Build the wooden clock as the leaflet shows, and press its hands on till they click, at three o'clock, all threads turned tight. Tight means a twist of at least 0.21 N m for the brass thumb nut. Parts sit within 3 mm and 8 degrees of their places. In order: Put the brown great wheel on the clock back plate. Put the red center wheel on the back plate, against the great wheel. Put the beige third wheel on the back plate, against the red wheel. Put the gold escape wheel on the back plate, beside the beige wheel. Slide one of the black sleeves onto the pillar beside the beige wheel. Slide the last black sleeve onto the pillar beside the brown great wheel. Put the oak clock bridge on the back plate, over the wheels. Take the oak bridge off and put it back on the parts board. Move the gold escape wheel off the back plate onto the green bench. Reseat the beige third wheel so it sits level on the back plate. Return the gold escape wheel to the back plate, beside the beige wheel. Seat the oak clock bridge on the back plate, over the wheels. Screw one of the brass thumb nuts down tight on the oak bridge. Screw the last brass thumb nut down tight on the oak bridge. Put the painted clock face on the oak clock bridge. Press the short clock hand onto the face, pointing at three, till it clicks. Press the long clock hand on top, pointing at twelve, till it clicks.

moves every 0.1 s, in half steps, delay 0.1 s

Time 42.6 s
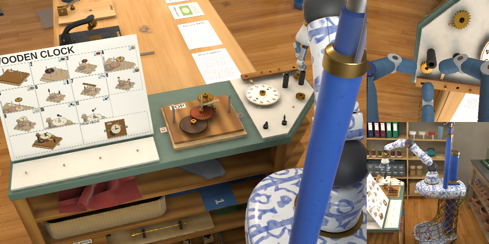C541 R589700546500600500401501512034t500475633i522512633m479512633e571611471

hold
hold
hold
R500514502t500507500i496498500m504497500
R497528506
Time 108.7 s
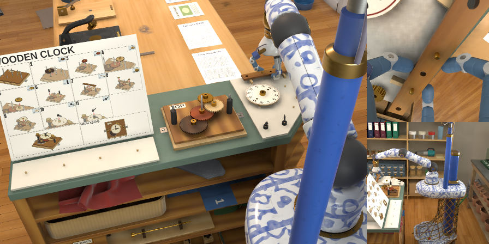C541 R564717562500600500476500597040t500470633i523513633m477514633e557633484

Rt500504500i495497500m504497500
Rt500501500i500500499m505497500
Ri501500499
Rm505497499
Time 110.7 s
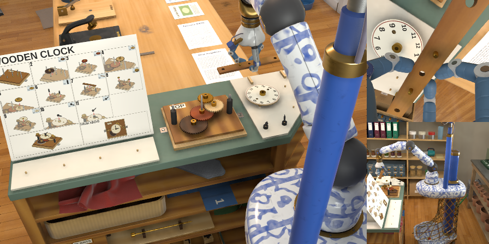C541 R539693540500600501476499597025t500472633i513510630m488511630e545609461

R405486413
R405494413
R408500418
R414502422
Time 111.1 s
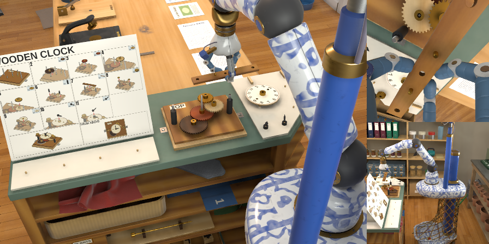C541 R518690521500600500476500597025t500472633i513510630m488511630e540602446

R429506436500502500500
R450510456
R473508475
R491504491
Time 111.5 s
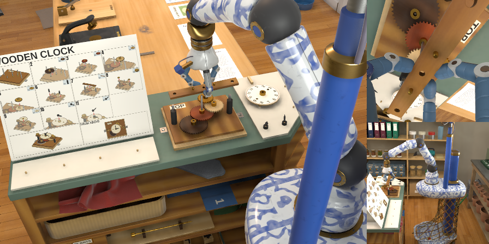C541 R502691506501600500477500597025t500472633i513510630m488510630e537600438

hold
hold
hold
R502506500490500501500
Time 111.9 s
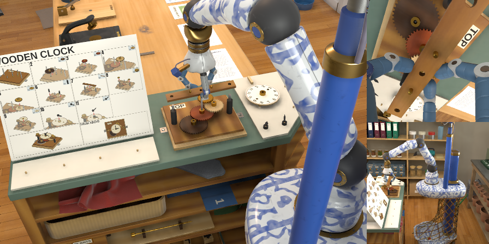C541 R501692506501600500477500597025t500472633i513510630m488510630e537600438

R502512498480500500500
R502516500
R502516498496500500500
R502516498
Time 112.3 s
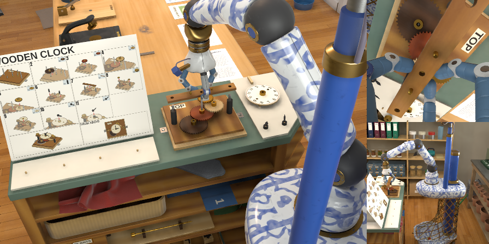C541 R502694505501600491477509597025t500472633i513510630m488511630e535603442

R500518500
R500520500
R502520500
R502520500
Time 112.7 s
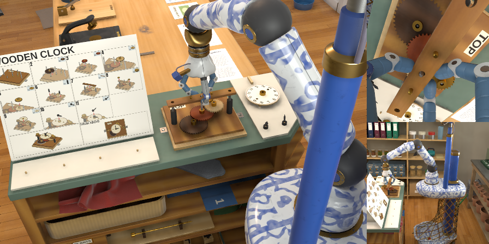C541 R502699505501600491478509597025t500472633i513510630m488510630e534604443

R500520500e488508501
R500518500
R500516500
R500508500
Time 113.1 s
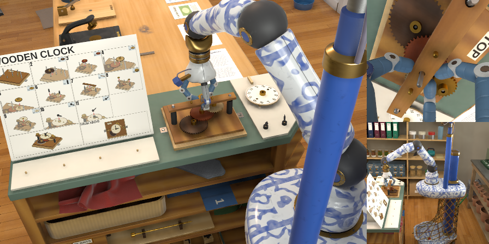C541 R502703505501600491478509597025t500472633i513510630m488510630e532606444

hold
hold
R500500498t500508497i498496499m501496499
R500498496t500502500i506500503m494500503
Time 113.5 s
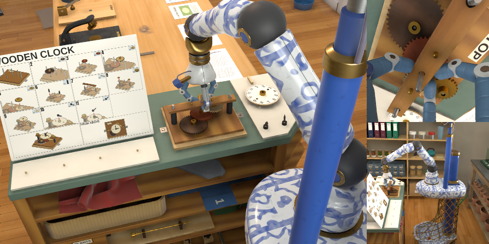C541 R502704505501600491478509597025t500472633i513510630m488511630e532605444

R500496496t500496502i515505506m485506506
R500494496t500494502i518507506m482507506
R500482496t500493502i517507505m483507505
R502466498t500496501m491504502
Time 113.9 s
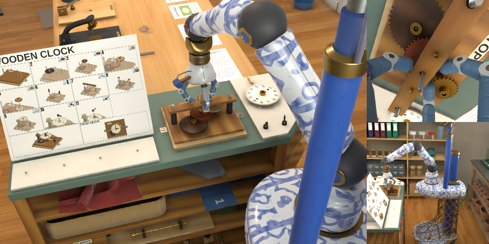C541 R502703504501600491478509597047t500467635i526516636m474516636e533604443

R502450500i503501501m497501501
R504442502i499500500
R517456506500494500500m501499500
R541478511500486500500t500500501
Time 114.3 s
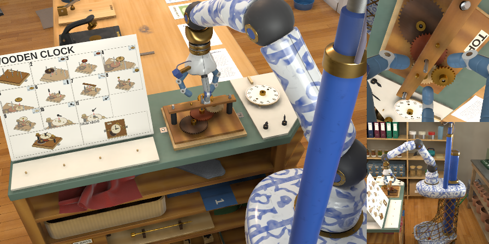C541 R503692504501600491477509597056t500465636i532518638m468518637e537601441

R570492520500472500500t500499501
R594498524502460500500
R610502528502450500500
R615504531502444500500
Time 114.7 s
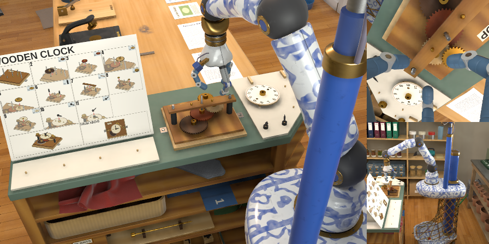C541 R517690508502600493458507591056t500464637i531518638m469518637e543599442

R617512531502440500500
R617518531504436502500
R614526528504434502500
R614534528504436502500
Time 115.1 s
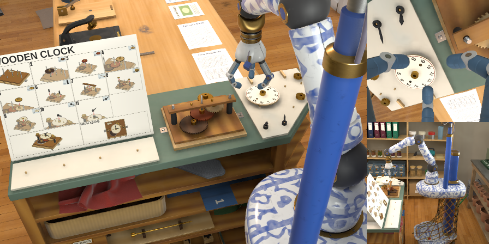C541 R546694516502600497419504558056t500464637i531518638m469518637e556596446

R611538530502440502500e533510534
R611538530502444502500e532514538
R604536527502452502500
R592536524502460502500
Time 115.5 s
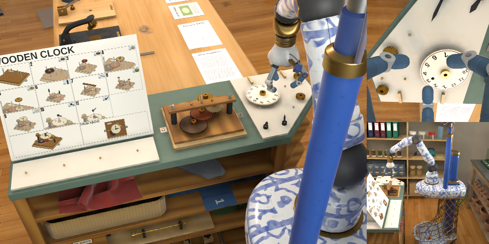C541 R567701522501600499403501523056t500464637i531518638m469518637e562598452

R565534517500476500500
R537528510500490500500
R516516504
hold
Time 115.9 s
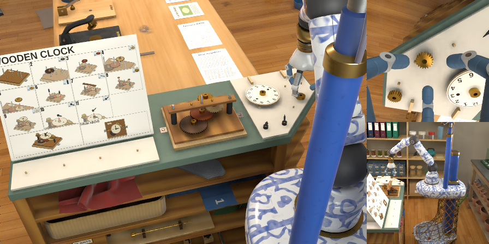C541 R583709526500600499400500503056t500464637i531518638m469518637e568602459

hold
hold
R498512502t500502498i498498497m502499497
R497526506t500505496i496497495m504498495
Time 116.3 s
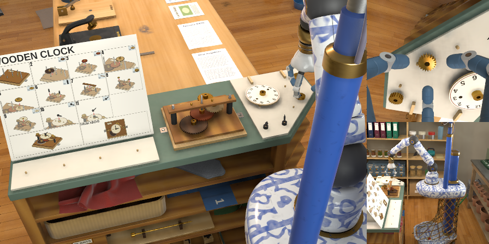C541 R583709526500600500400500503056t500464637i531518638m469518637e568602460

R500530504m504498496
R500528500i496498498m504498498
R500520500t500501499i497498499m504498499
R500512500t500501500i495497500m505497500
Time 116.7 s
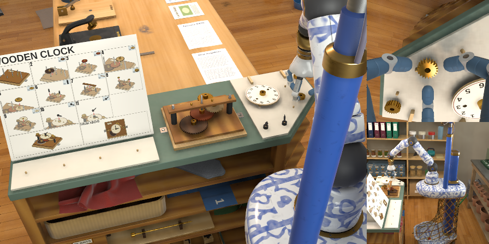C541 R583716527500600499400500503046t500469633i526515633m474515633e568605463

R500506500t500502500i495497500m505497500
Rt500503500m504497500
Ri495497500m505497500
Rt500505500i495497500m505497500
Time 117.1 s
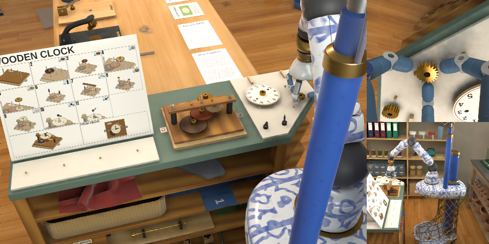C541 R583717527500600500400500503036t500471633i521512633m479512633e568605463

Rt500505500i495497500m505498500
Rt500505500i495497500m505497500
Rt500505500i500500499m501500500
Rt500501499
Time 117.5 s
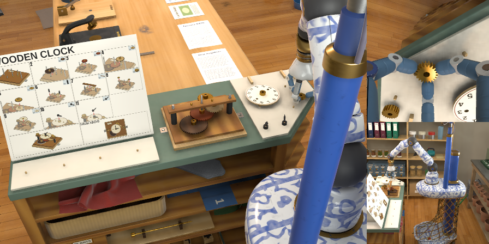C541 R583717527500600500400500503026t500476633i517509634m483509633e568605463

Rt500502498i494497497m505497497
Rt500504496i489494494m510494493
Rt500507495i487493492m512493491
R500498500t500507496i489494493m512494492
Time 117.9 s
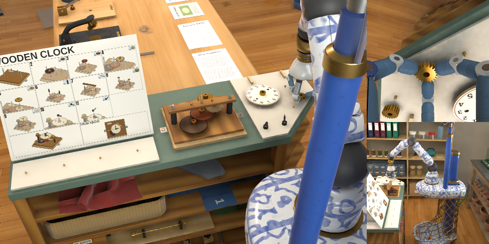C541 R583717527500600500400500503024t500477632i516509632m484509632e568605463

R500488500
R500474500500498500500m511495494
R492458497500490500500
R479444494500482500500
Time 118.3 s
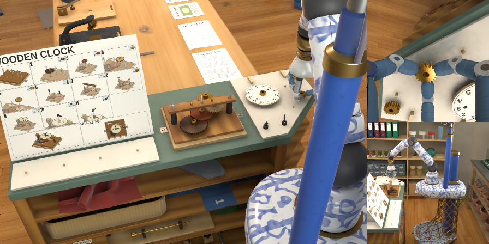C541 R583713527500600500400500501023t500477632i516508632m484509632e568603461

R451446487500470500500
R424454480500456500500
R404458473500444500500
R397460471498438500500
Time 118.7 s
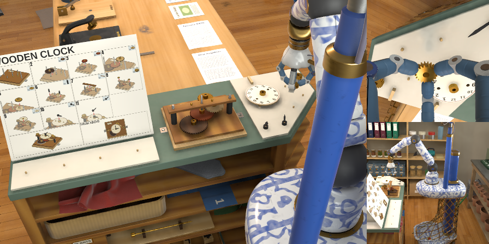C541 R570702523500600500403500474023t500477632i516508632m484509632e566597451

R391460468498430500500
R391460470498426500500e477488467
R389464470498424502500
R387470470498422502500
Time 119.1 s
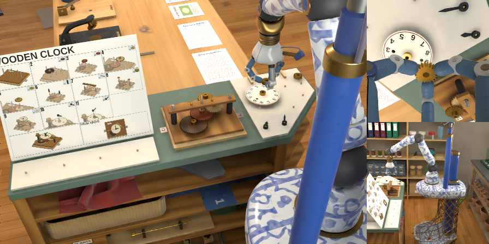C541 R546693516501600500431501428023t500477632i516508632m484509632e561594444

R387480470500422502500
R385488469500422500500
R383494467498424500500
R385498467498428502500
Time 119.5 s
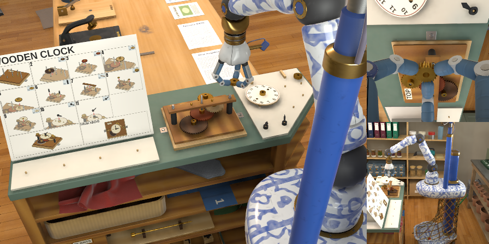C541 R520689509501600500484500401023t500477632i516508632m484509632e556595444

R385500469500432502500
R385500469500436502500
R391498470500446502500
R404498473500456502500
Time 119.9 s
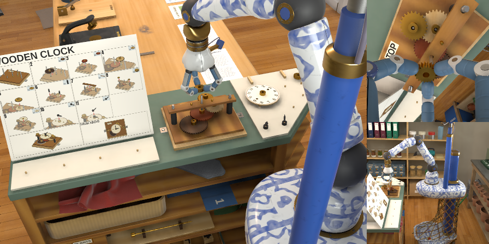C541 R498689503501600500529500404023t500477632i516508632m484509632e549599447

R430502480500470502500
R457506487500486500500e474514501
R481504494500494500500
R494500499500498502500
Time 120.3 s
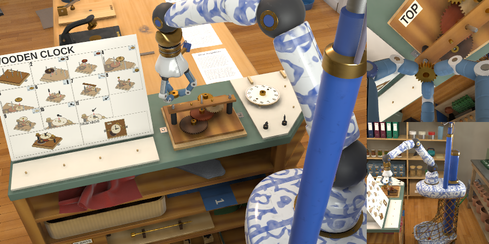C541 R481690498501600500551499414023t500477632i516508632m484509632e541603449

hold
hold
R500516496i488496493m511494493
R501530494
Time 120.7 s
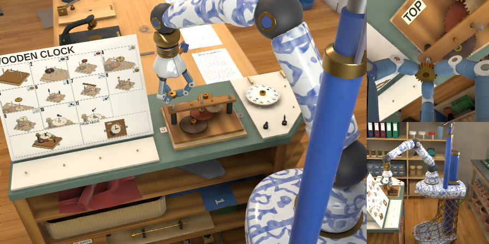C541 R481690498500600500552500414023t500477632i516508632m484509632e541603449

R503530494
R502522496
R502518498
R500516500500508500500
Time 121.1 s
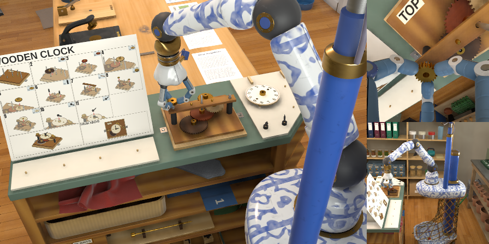C541 R481697497500600500552500414023t500477632i516509632m484509632e540604450

R498510500502550500500
R498502500502594500500
R498500500502614500500
R496500500502618500500
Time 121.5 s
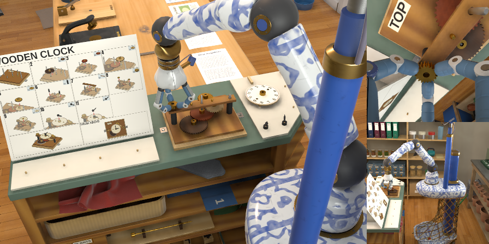C541 R481698497500600500506500400023t500478632i516509632m484509632e538604448

R496500500502618500500e478500480
R498500502502618500500
R498500502502618500500
R498500502502618502500
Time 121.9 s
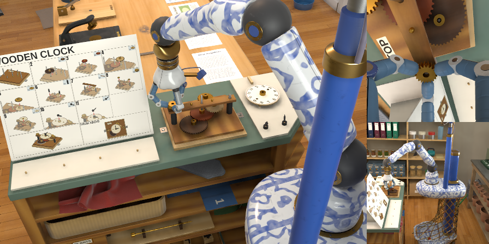C541 R480698497500600500434500425023t500478632i516509632m484509632e534605445

R498500502502618502500
R498500502500618500500e476508481
R500500502500618500500
R500500502502618500500
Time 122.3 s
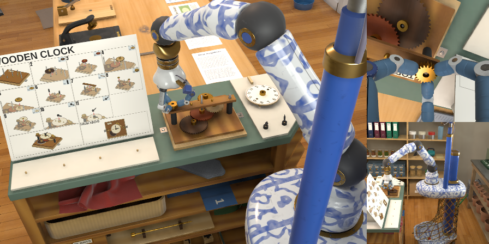C541 R480699498500600500401500516023t500477632i516509632m484509632e529606440

R500500502502618500500
R502500502500618500500
R502500500500618500500
R502500500502618500500e476510477
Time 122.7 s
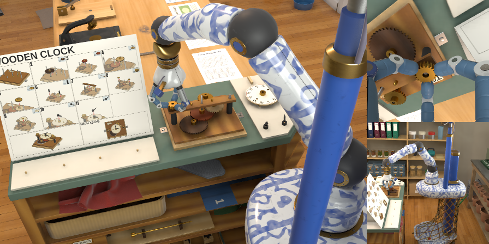C541 R480699498500600500451500587023t500477632i516509632m484509632e526607437

R502500500502618500500
R502500498500618500500
R502500498500616500500i490495494
R502500498502618498500
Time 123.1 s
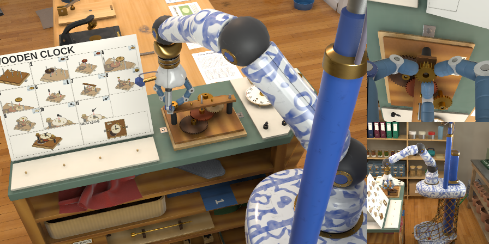C541 R481699498500600500527500596023t500477632i516509632m484509632e522609434

R502500498502618498500e472516477
R500500498502618500500
R500500496502618500500
R500500496500618500500
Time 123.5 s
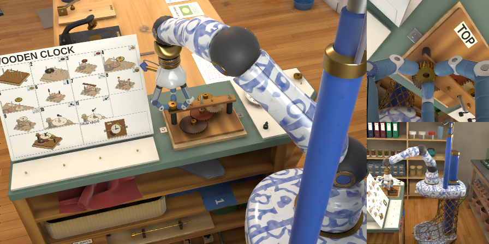C541 R481699498500600500596500528023t500478631i516509632m484509632e516612428

R500500496500616500500
R500500498502608500500
R500500498500568498500
R500500500500524498500
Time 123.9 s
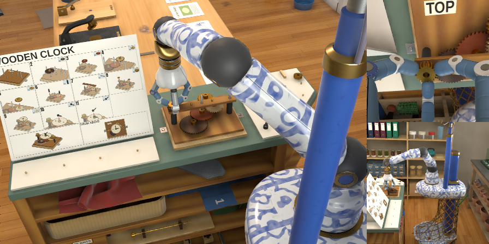C541 R481699497500600500586500449023t500478632i517509632m485509632e512616425

hold
R500500500500500500500
Rt500505498i491496495m508495494
R500498500t500501499i497499498m503498498
R500498500500498500500t500499500i501500500m499500500e496504496
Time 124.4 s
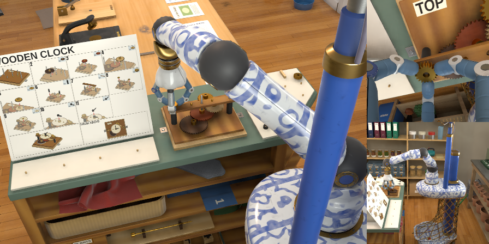C541 R481699497500600500584500445024t500478632i517509632m485509632e512616425

R500498500500488500500t500499500i501501500m499501500
R500498500500472500500t500498500i501501500m499501500
R502500502498438500500t500498500i502501500m498501500
R502500502498404500500t500495500i505503500m494503500
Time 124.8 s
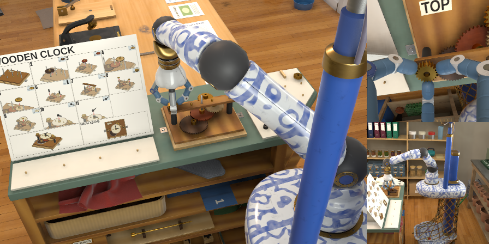C541 R481698498501600500595499468029t500475632i519510633m482510633e513615426

R500500504500386502500m494503500
R500498504500384502500t500498501
R500498504498384500500t500501501e518486518
R498498502498384500500
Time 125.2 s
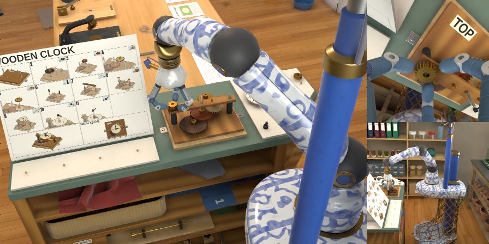C541 R481698498500600500585500552038t500472633i523513633m477513633e518611430

R496500502500384500500
R498500502500384500500
R498498500498386500500
R498500500498386500500e516494516
